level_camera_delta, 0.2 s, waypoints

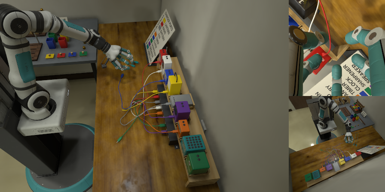R -89 781 875, 75 65 -10, 9 5 99, 52, tips 0 -34 147, 32 -10 147, 20 27 147, -20 27 147, -32 -10 147. Base. Camera 906, 1 78 63, 100 -1 0

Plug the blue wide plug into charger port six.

R492503501542549504499t500500500i500500500m500500500r500500500l500500500 B500501500
